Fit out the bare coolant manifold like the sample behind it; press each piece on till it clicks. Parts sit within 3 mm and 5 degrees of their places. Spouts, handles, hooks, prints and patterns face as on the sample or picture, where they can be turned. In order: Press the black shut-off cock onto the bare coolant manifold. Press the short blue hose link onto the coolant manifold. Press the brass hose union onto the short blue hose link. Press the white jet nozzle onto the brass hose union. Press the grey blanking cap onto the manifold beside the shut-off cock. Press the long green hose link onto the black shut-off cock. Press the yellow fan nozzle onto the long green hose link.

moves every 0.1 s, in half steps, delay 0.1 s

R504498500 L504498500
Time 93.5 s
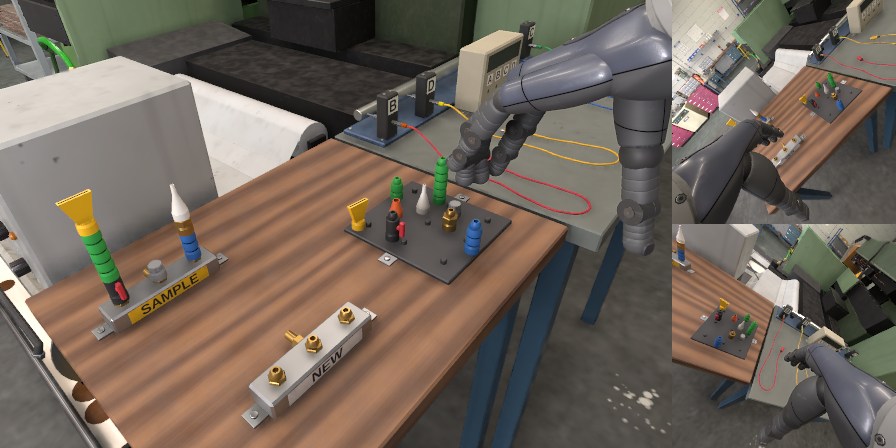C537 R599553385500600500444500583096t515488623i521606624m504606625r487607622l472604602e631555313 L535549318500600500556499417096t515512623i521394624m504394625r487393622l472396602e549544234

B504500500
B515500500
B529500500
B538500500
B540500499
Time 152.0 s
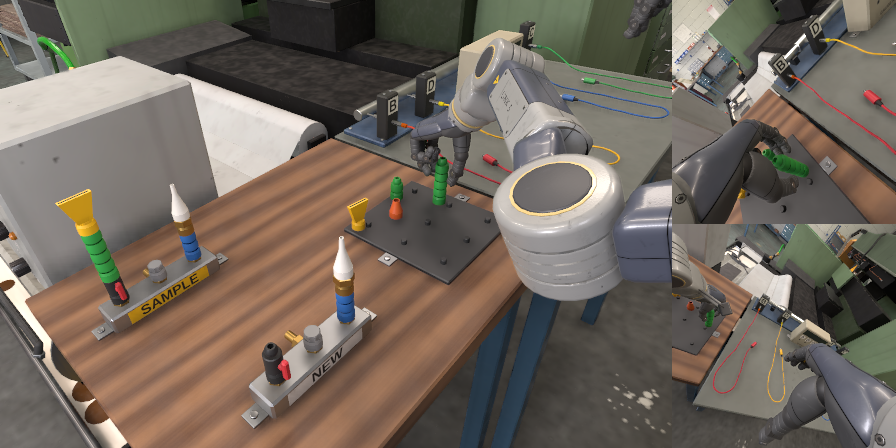C537 R616553421501600500444500583096t515488623i521606624m504606625r487607622l472604602e616548343 L538608424500600500556500417032t515478624i523430625m506430625r490460566l478461560e542560323

L502528499t500496500i500505500m500505500
L502516499t500496500i500505500m500505500
L502506499t500495500i500505500m500505500
Lt500495500i500505500m500505500
Lt500495500i500505500m500505500
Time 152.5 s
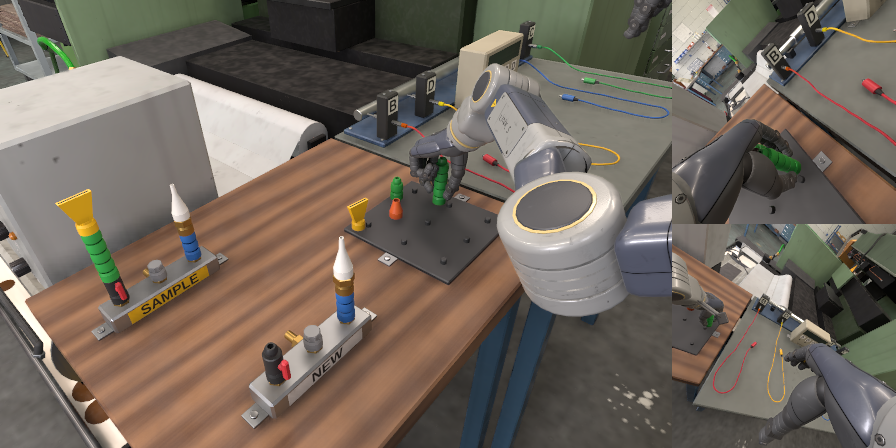C537 R616553421500600500444500583096t515488623i521606624m504606625r487607622l472604602e616548343 L538614424500600500556500417019t515472625i524438626m506438625r490460566l478461560e543564323

Lt500501500i500501500m500503500
Lt501490497i499504498m500504498r500500499l500500499
L502496499t502480494i498508497m500507496r500500497l501500497
L502490499t503472489i498512495m499510494
L503480498t502475491m499511495r500500497e495486503
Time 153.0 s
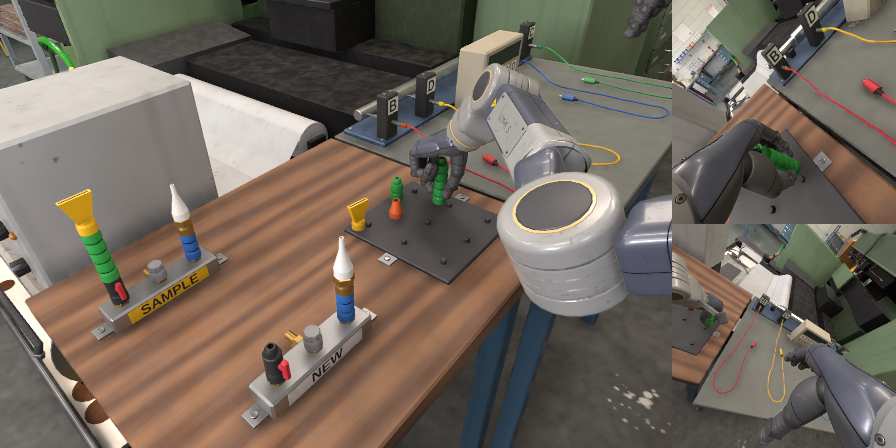C537 R616553421501600500444500583096t515488623i521606624m504606625r487607622l472604602e616548343 L538614424500600500556500417014t515469624i523440625m506440625r490460564l479461558e543564323

L501464494i498514495m499512494r500500497l501499497e490480499
L495450489e487478494
L484440472500498500500t502476491r500500497
L474432455m500512495r500500497l500500498
L464432440500498500500
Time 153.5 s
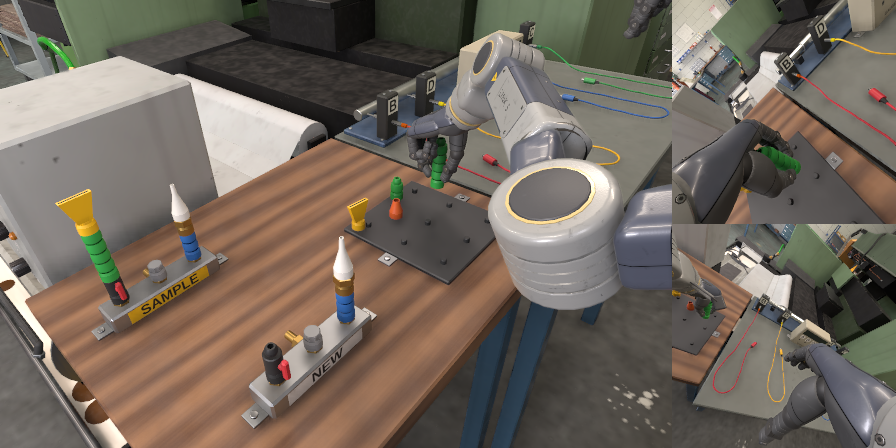C537 R616553421501600500444500583096t515488623i521606624m504606625r487607622l472604602e616548343 L535602419500600500557500418013t515468624i524440625m506440625r490460560l479460554e540559320

L458436432500498500500r500499498l500500498e470478446
L455442427500496500500
L454446425
L453450423498496501500r499499499l500499499
L452454422498496501500e484482439
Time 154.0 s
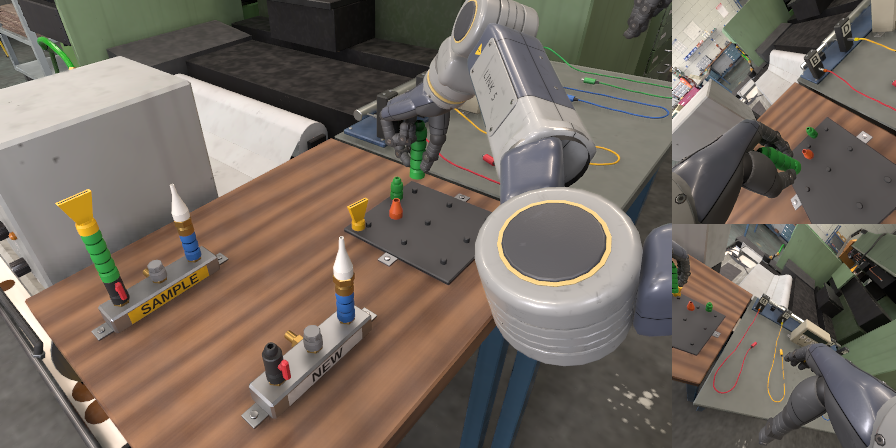C537 R616553421501600500444500583096t515488623i521606624m504606625r487607622l472604602e616548343 L523586400500600501559501419013t515469624i524440625m506440625r491459558l479460552e532555304

L451456420499496498500
L451460420r500499499l500499499
L450464418500496500500
L447466418e499490436
L449470416498496501500
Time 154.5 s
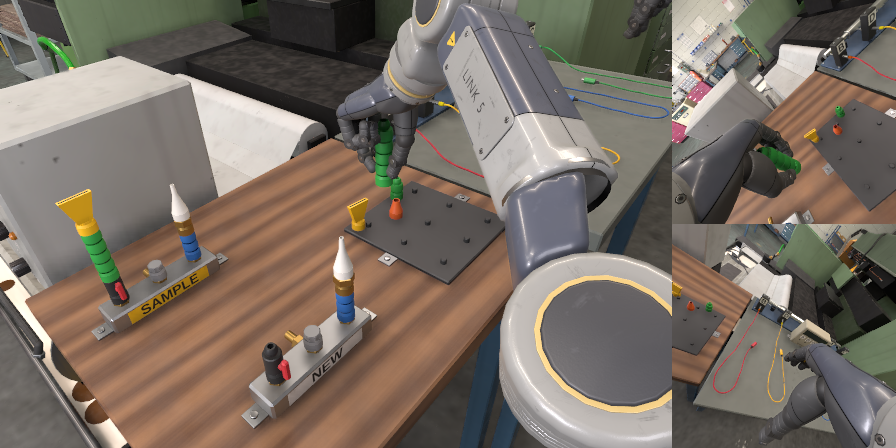C537 R616553421501600500444500583096t515488623i521606624m504606625r487607622l472604602e616548343 L508575379500600501562501421013t515469624i524440625m506440625r490458556l478458551e530553286

L449474416498496501500
L448478415500496500500
L445484414500496500500e512498445
L447492413500496500500e514500448
L447496413500496500500e516504451
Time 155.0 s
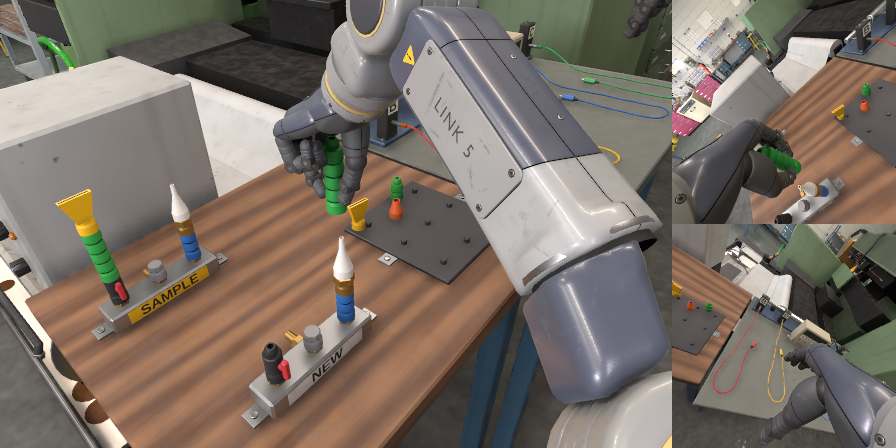C537 R616553421501600500444500583096t515488623i521606624m504606625r487607622l472604602e616548344 L493570355500600500564500424013t515469624i524440625m506440625r490458556l478458551e532552269

L448508415500496500500e518510458
L448520419498496501500e518512462
L452540426498496501500
L462554437
L476560459500498500500
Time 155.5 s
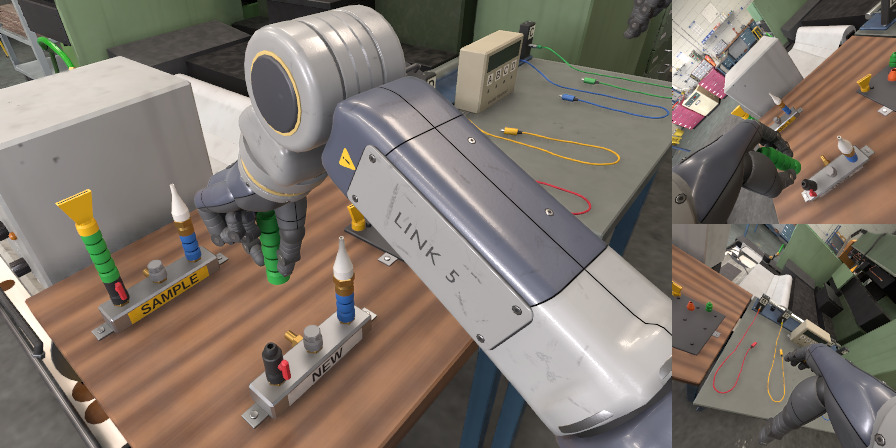C537 R616553421501600500444500583096t515488623i521606624m504606625r487607622l472604602e616548344 L478577334500600500567500426013t515469624i524440625m506440625r490458556l478458551e537555257

L488556477
L498544489t501476491r500499499
L501530494
L503514498
hold
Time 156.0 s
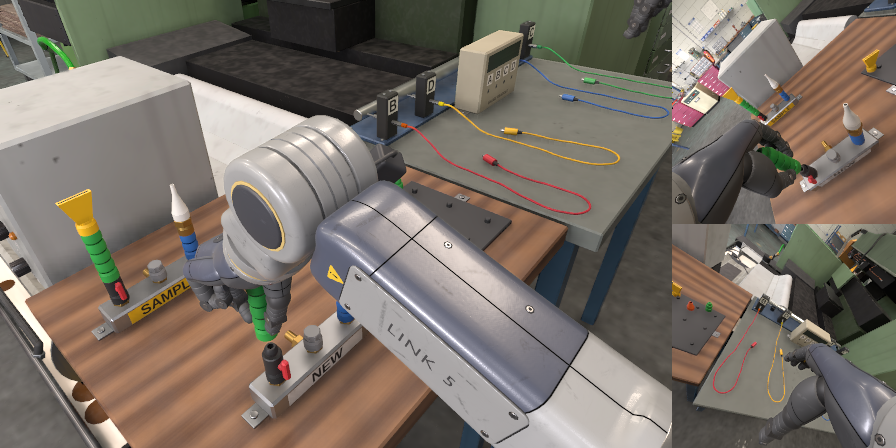C537 R616553421501600500444500583096t515488623i521606624m504606625r487607622l472604602e616548344 L475589329500600500567500426013t515469624i524440625m506440625r490457556l478458551e541563255

hold
hold
hold
L503496501
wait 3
L503508501501500502500
L504516500504500502500e507510496
L504520500
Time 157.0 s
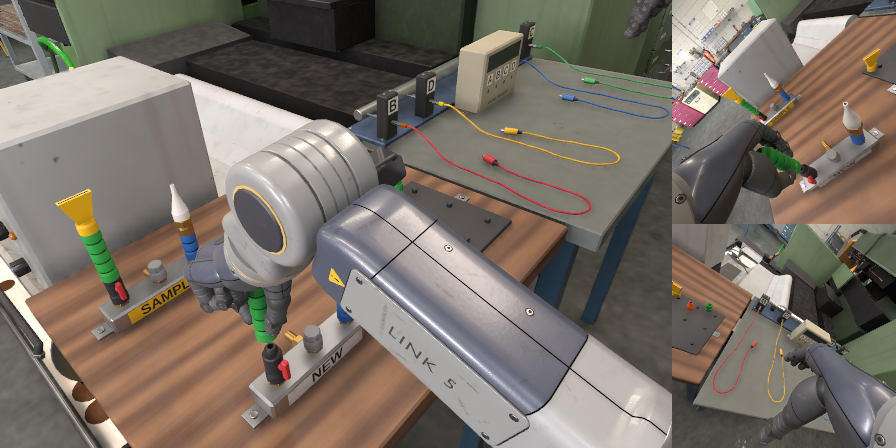C537 R616553421501600500444500583096t515488623i521606624m504606625r487607622l472604602e616548344 L475590329499600500567501426013t515469624i524440625m506440625r490457556l478458551e542564255

L503520498501500502500
L503520501501500502500
L503520501
L503522501
L503524498
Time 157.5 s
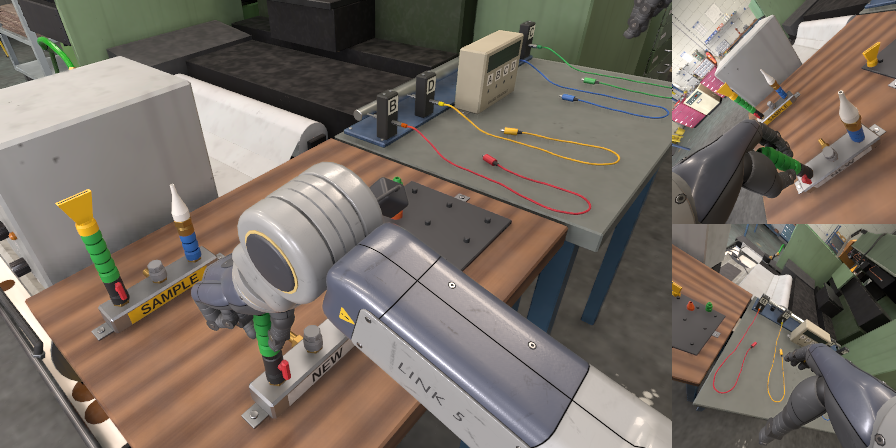C537 R616553421501600500444500583096t515488623i521606624m504606625r487607622l472604602e616548344 L475596329498600502567503426013t515469624i524440625m506440625r490457556l478458551e544568254

L503524498
L502530499
L502534499
L502536499t503475491
hold
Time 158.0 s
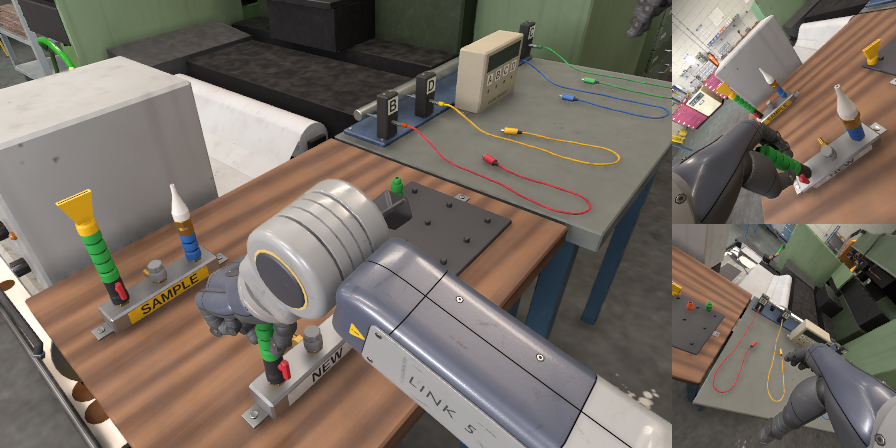C537 R616553421500600500444500583096t515488623i521606624m504606625r487607622l472604602e616548344 L475597329497600503567505426013t515469624i524441625m506441625r490457556l478458551e545570255

hold
L502520499
L502506499
L502498499e496490498
L502490499
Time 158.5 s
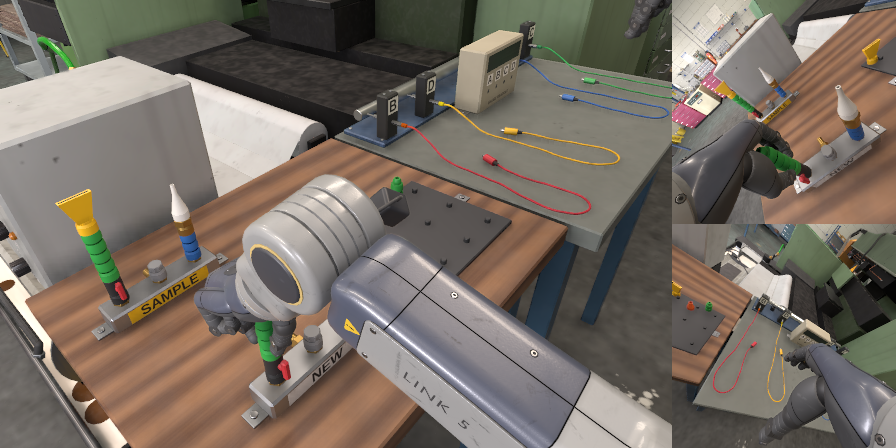C537 R616553421501600500444500583096t515488623i521606624m504606625r487607622l472604602e616548344 L475597329498600502567503426013t515469624i524441625m506441625r490457556l478458551e545569255

L503490498
hold
hold
L503494501t501481494i498510497m499509496
L503496501t500493498i499503499m500503499
Lt500501500i500499500m500499500
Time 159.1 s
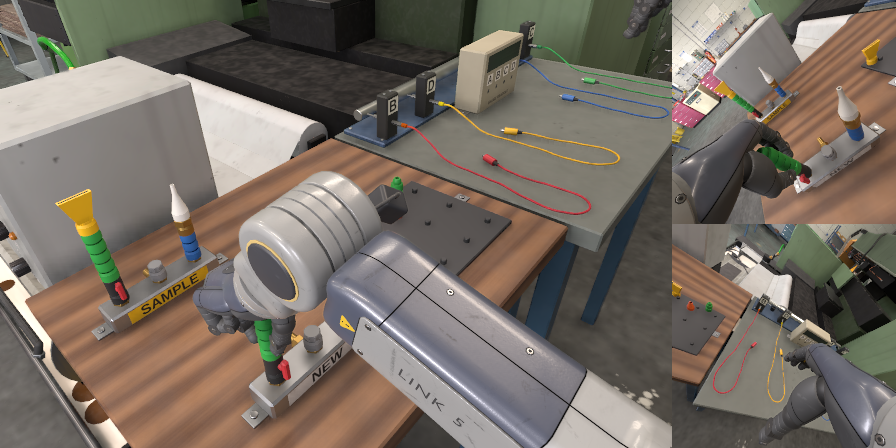C537 R616553421501600500444500583096t515488623i521606624m504606625r487607622l472604602e616548344 L475597329499600502567502426014t515469624i524440625m506441625r490457556l478458551e544568254

L503496498t500502500i500498500m500498500
L503490498t500503500i500497500m500497500
L503480498t500504500i500496500m500496500
L504464500t500510500i500488500m500488500r500501504l500501504
L504450500t500507500i500490500l500501503
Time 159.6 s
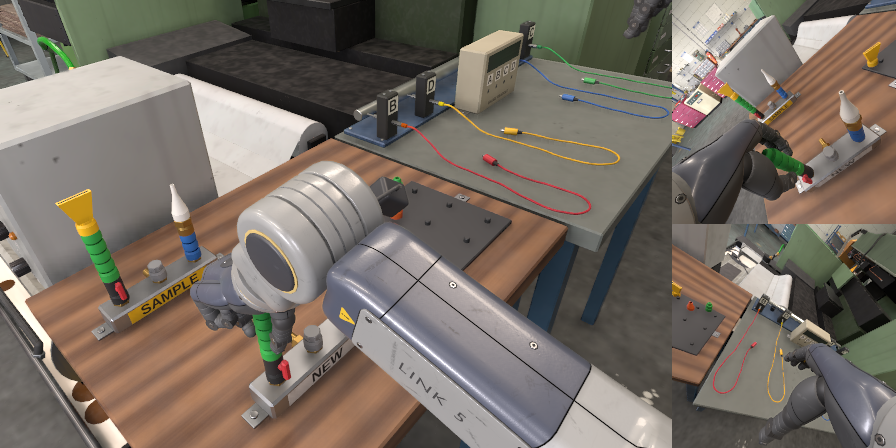C537 R616553421501600500444500583096t515488623i521606624m504606625r487607622l472604602e616548344 L475594329498600502567503426023t515474624i524436626m506436626r490457556l478458551e544567254

L503436501r500502507l501502506
L505432504r500501504l500501503e479460501
L508440516
L513456532r500500502l500500502
L521472555
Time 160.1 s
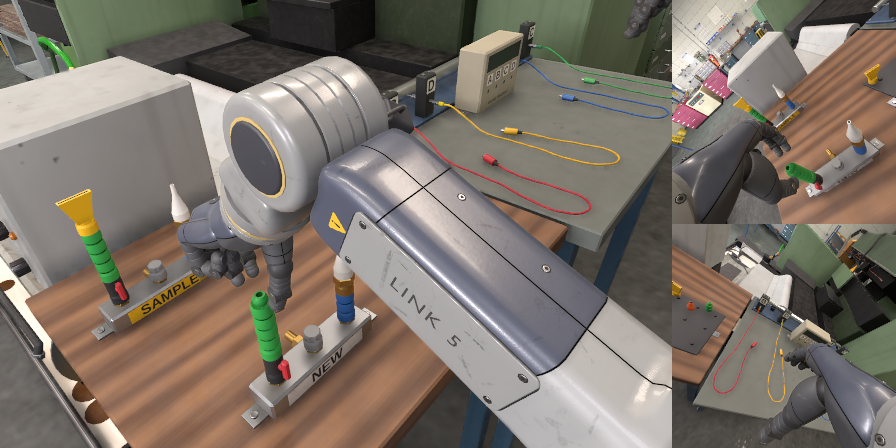C537 R616553421501600500444500583096t515488623i521606624m504606625r487607622l472604602e616548344 L476578332498600502567503426039t515480624i524426626m506426626r490459562l478460556e540559255

L528484577r500500502
L533496588r500500502l501500502
L534506594499500498500e476488556
L536514596e478488559
L534516594
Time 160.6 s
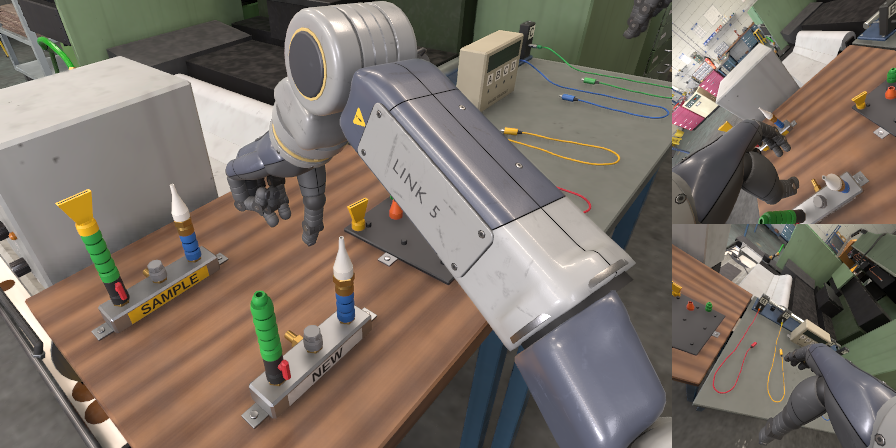C537 R616553421501600500444500583096t515488623i521606624m504606625r487607622l472604602e616548344 L483577354499600501567501426039t515480624i524426626m506426626r490459565l479461559e534555266

L534520594
L533524593500500500500
L533528593
L532530591e497498573
L534534590500500500500e500496571
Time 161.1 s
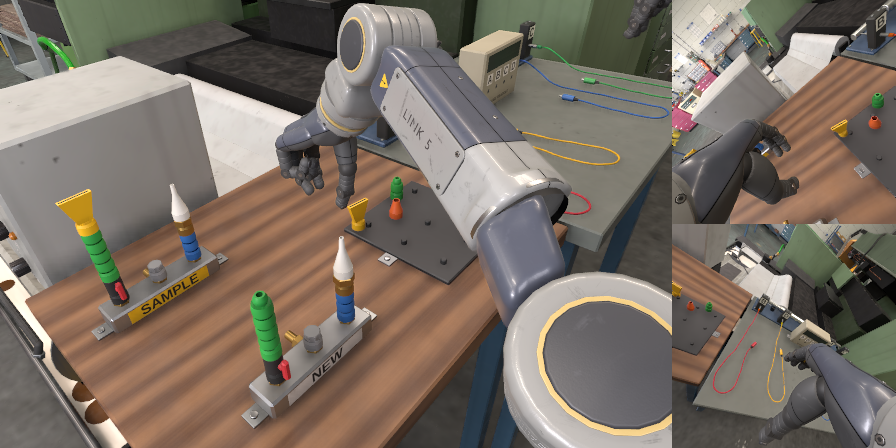C537 R616553421501600500444500583096t515488623i521606624m504606625r487607622l472604602e616548344 L492584380500600501567501426039t515480624i524426626m506426626r490459566l479461559e530555285

L532538587
L531542585
L529546579
L526548562500500500500
L518546543
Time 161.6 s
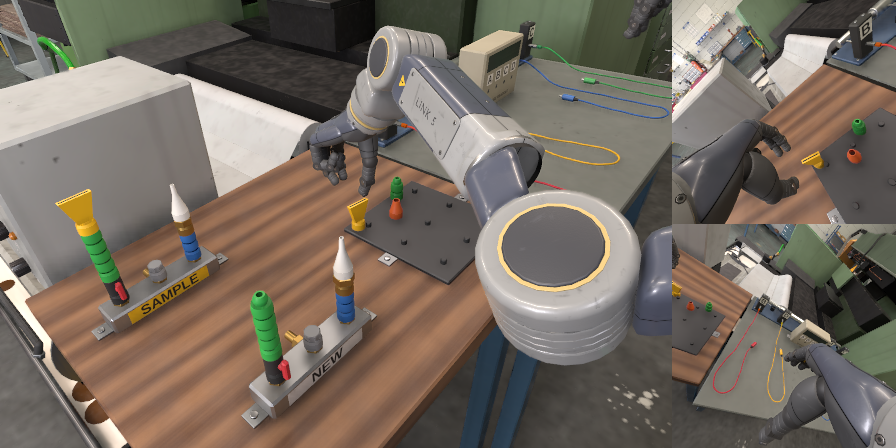C537 R616553421501600500444500583096t515488623i521606624m504606625r487607622l472604602e616548343 L500596402500600500567500426039t515480624i524426626m506426626r490459566l479461559e533556304

L511536524
L505522508
L504510500
hold
L503498501
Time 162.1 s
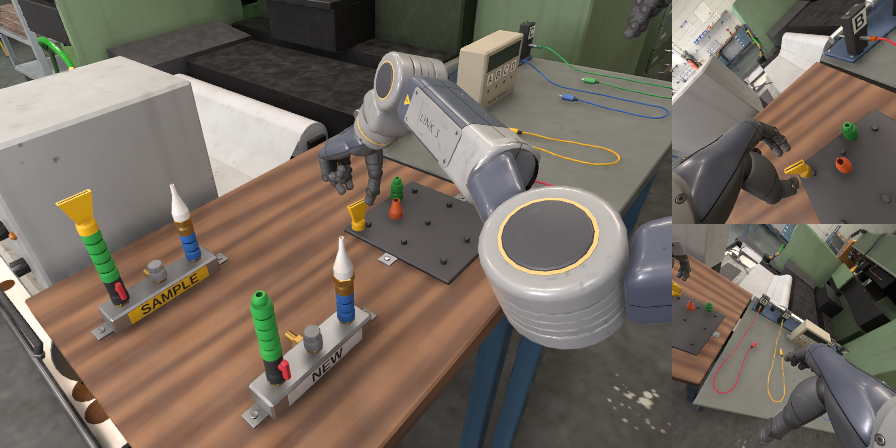C537 R616553421501600500444500583096t515488623i521606624m504606625r487607622l472604602e616548343 L501603407500600500567500426039t515480624i524426626m506426626r490459566l479461559e535559310

hold
L502500499t500496500i500505500m500505500
L503520498t500495500i500506500m500506500
L503542498t500495500i500506500e506512501
L504554500t500496500i500506500m500506500
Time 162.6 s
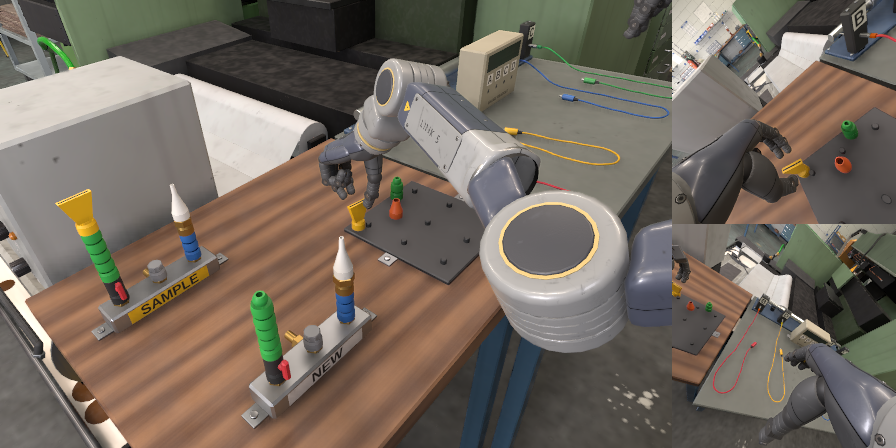C537 R616553421501600500444500583096t515488623i521606624m504606625r487607622l472604602e616548343 L501606407500600500568500426030t515476624i524431626m506431626r490459566l479461559e536560310

L503552501500502500500t500496500i500506500m500506500
L504538500t500496500i500506500m500506500
L504522500t500496500i500506500m500506500
Lt500495500i500506500m500506500
Lt500499499i500502499m500501499
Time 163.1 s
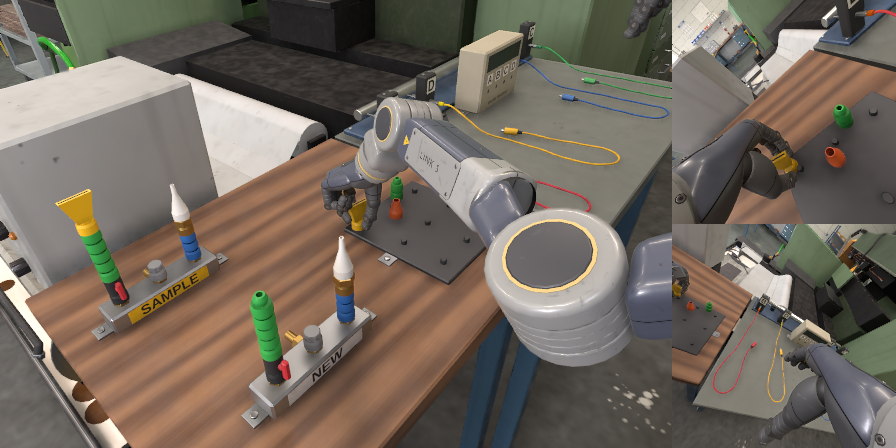C537 R616553421501600500444500583096t515488623i521606624m504606625r487607622l472604602e616548343 L501617407500600500567500426018t515472625i524439626m506439626r490459566l479461559e538564311

Lt501489497i499505498m500504498r500500499l500500499
Lt502479493i498509496m500508495r500500497l500500497
Lt503474491i498512496m500511495
Lr500500497
L503492498t503475491i498513495m499512495r500500497l501499498
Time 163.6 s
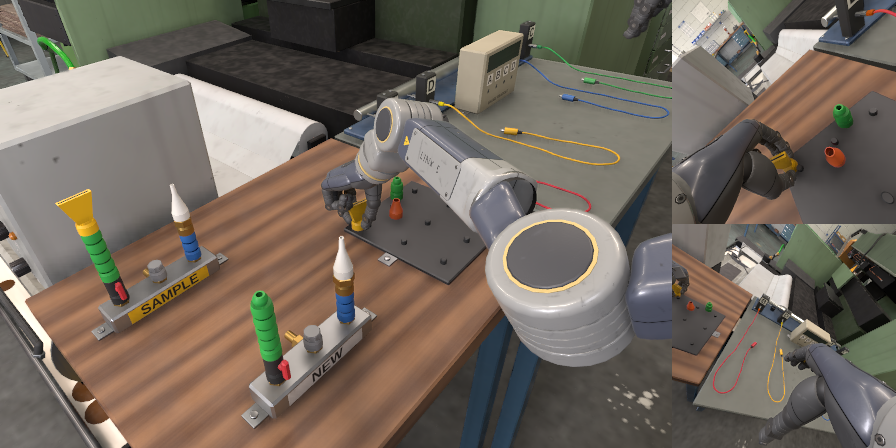C537 R616553421501600500444500583096t515488623i521606624m504606625r487607622l472604602e616548343 L501617407500600500567500426015t515470624i524441625m507440625r490459563l479460557e538564311

L503482498l501499498
L500462493r500500497l501499498
L497448481498498501500r500500497l500500498
L488436460e481478467
L483432440500496500500r499499497l500500498e478478450
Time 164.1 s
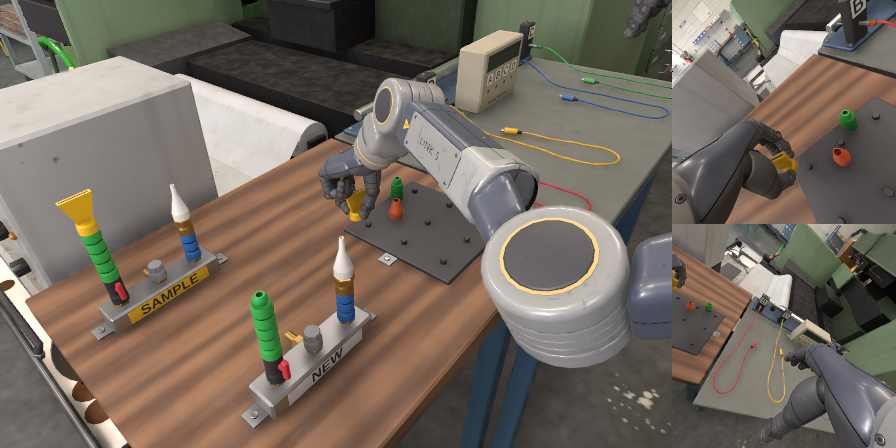C537 R616553421501600500444500583096t515488623i521606624m504606625r487607622l472604602e616548343 L500608405500600500567500426014t515470624i525441625m506440625r491459559l479460554e536562309

L478434426500496500500e480480439
L478438417500496500500
L475440414500496500500r500499499l500499499
L474444412500494500500
L474448412500494500500
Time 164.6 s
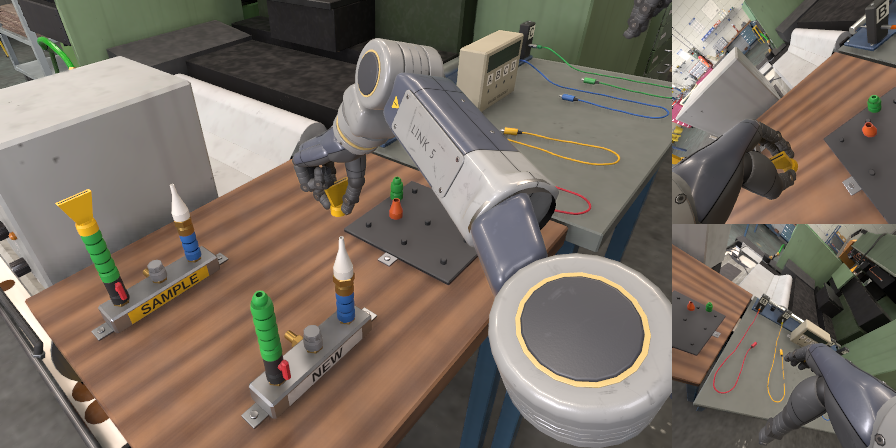C537 R616553421501600500444500583096t515488623i521606624m504606625r487607622l472604602e616548343 L493592383499600500570501429014t515470624i525441625m506440625r490458557l478459552e531558291

L473450410499494498500e498482437
L474452407499496498500
L473454406500496500500t503483495i497509497m500508496r500499499l500500499
L473456406500494500500
L471458407500494500500
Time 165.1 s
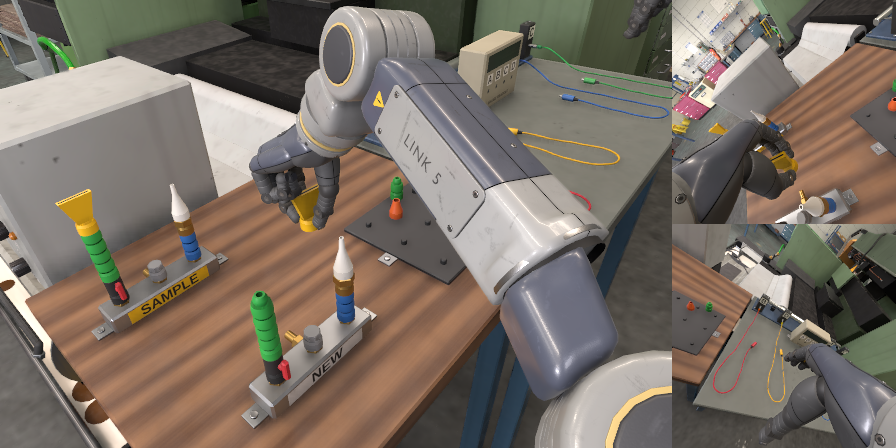C537 R616553421501600500444500583096t515488623i521606624m504606625r487607622l472604602e616548344 L485579358500600501574501433014t515470624i525441625m506440625r490458556l478458551e532555273

L472462404498494501500m500508497e511484447
L473468406e514484448
L475478416500496500500e515492457
L479488430500496500500
L489500453499496498500
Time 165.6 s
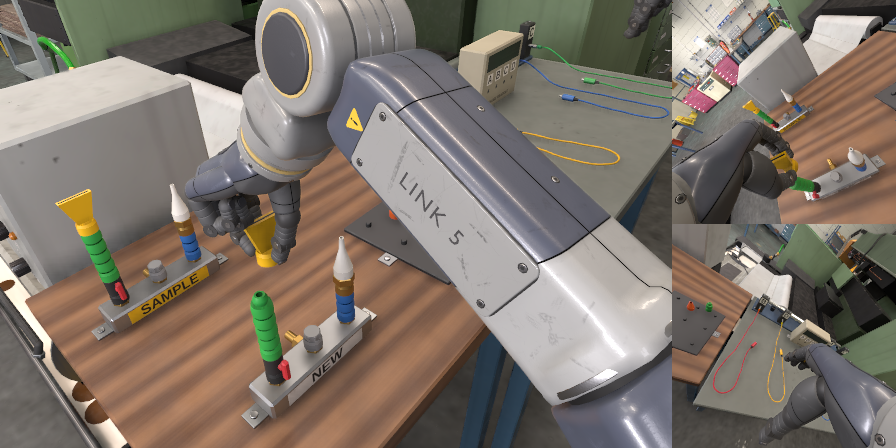C537 R616553421500600500444500583096t515488623i521606624m504606625r487607622l472604602e616548344 L477571334499600500577501436015t516470624i524440625m506440625r490457555l478458551e536553258

L497508476
L500508493
Lt502481494
hold
Lt502480493i498511496m499509496
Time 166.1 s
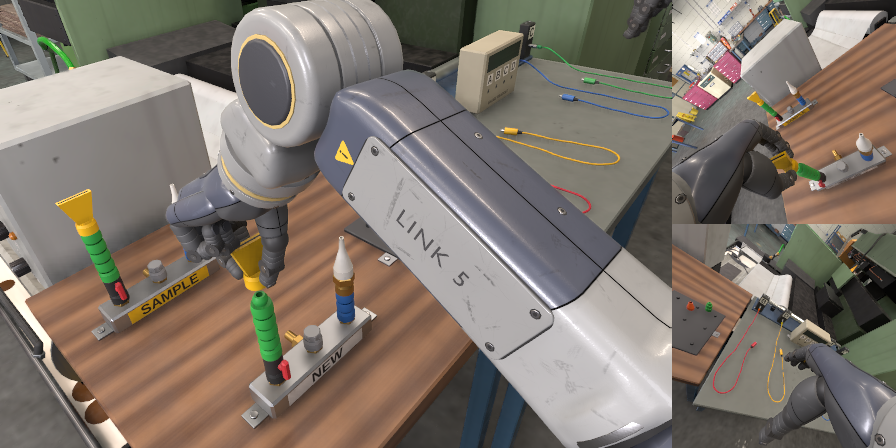C537 R616553421501600500444500583096t515488623i521606624m504606625r487607622l472604602e616548344 L475573329500600500578500437015t516470624i524440625m506440625r490457555l478458551e538554255

L503498498t503479493
L502506499501496502500
L500514500503494501500m500510495
L501518502502494499500t502483494i497510496m500508496
L502518499502496499500t502483495i497510497
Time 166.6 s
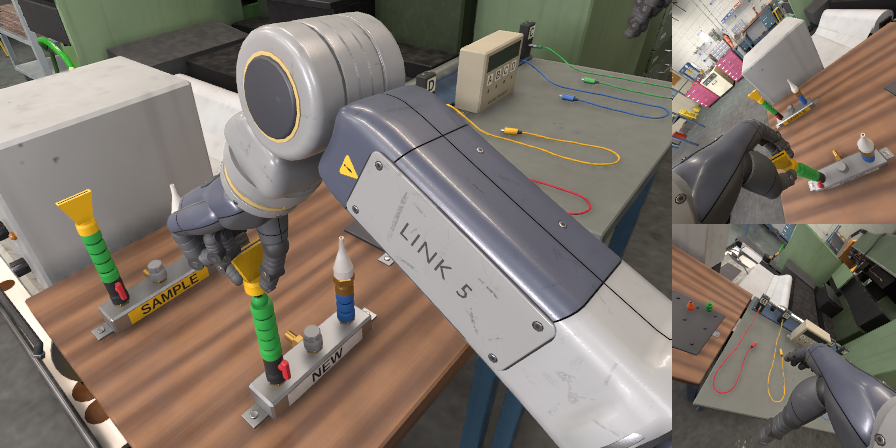C537 R616553421501600500444500583096t515488623i521606624m504606625r487607622l472604602e616548344 L475575329500600501579500439014t516470624i524441625m506440625r490457555l478458551e538555255

L503520501
L504522500
L504522500
L502522499
L502526499t502479493i498511496m500508497
